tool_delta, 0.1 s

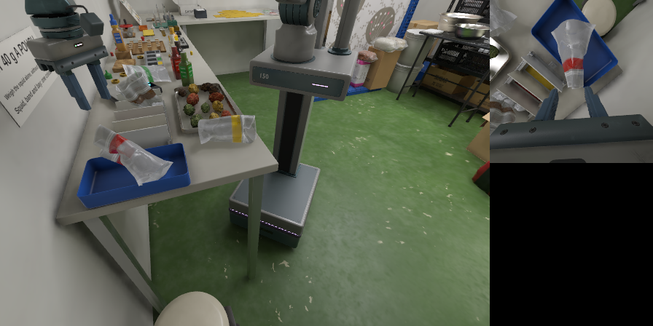R -322 212 450, 0 100 1, -34 0 -94, 44. Base. Camera 1236, 0 66 75, 100 0 0

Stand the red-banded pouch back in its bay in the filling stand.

R498500503497503499500 B500500500
